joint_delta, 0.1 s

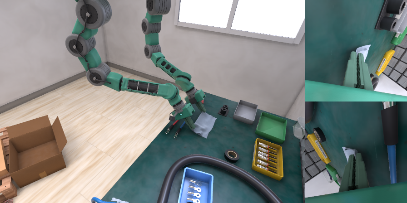R joints -29 -33 43 76 141 55 113, 469 -60 788, 69 3 -73, -73 -2 -69, 3. L joints -24 -30 28 90 139 58 111, 458 113 787, 69 4 -72, 72 3 69, 3. Torso joints 340. Base. Camera 677 -754 1439, -47 67 -57, 81 59 3

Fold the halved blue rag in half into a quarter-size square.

R492490485507485471537502 L490491488502484475537502
